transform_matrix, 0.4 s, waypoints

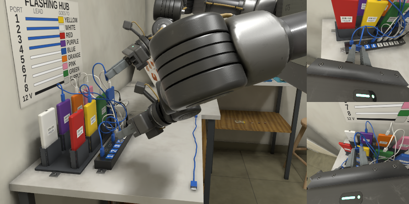R 641 -20 248, 76 31 -57, 38 -92 0, 11. L 579 87 101, 77 -32 -55, -39 -92 -3, 15. Base. Camera 416 777 394, 11 -95 -28, -99 -11 0
right matrix: 0.525 0.380 0.762 0.641 0.219 -0.925 0.311 -0.020 0.823 0.004 -0.569 0.248; gripper: 0.011
left matrix: 0.495 -0.395 0.774 0.579 -0.239 -0.918 -0.316 0.087 0.835 -0.028 -0.549 0.101; gripper: 0.015
base: 0.000 0.000 0.000

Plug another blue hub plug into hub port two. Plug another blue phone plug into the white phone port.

right matrix: 0.505 0.344 0.792 0.649 0.185 -0.939 0.291 -0.007 0.843 -0.001 -0.537 0.253; gripper: 0.000
left matrix: 0.428 -0.143 0.892 0.614 -0.062 -0.990 -0.129 0.068 0.902 0.000 -0.433 0.089; gripper: 0.000
